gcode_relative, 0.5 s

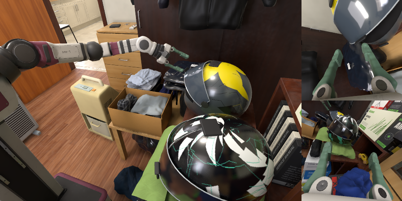R 610 -256 213, 38 92 -3, 88 -36 31, 100. L 553 622 209, 81 29 -50, -19 -68 -71, 55. Camera 697 -127 577, -32 72 -62, 93 35 -8

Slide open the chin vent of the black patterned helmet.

T1 G91 G1 X0.1 Y0.3 Z0.0
T2 G91 G1 X-31.2 Y9.1 Z-7.6 A-5.6 B-6.6 C-4.6 S61.6
